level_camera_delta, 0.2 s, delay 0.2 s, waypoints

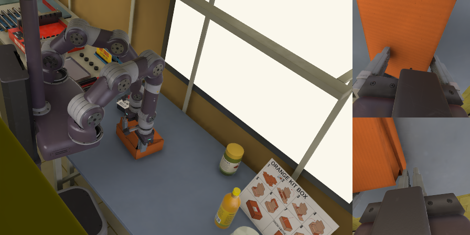R 55 1254 1182, 1 100 1, 54 0 -84, 12. L 3 1251 1319, 2 100 1, -83 2 -55, 94. Base. Camera 1358, 12 65 75, 98 -17 0

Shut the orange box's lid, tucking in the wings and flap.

R506485461500512500540 L480516486500500502500 B500500500
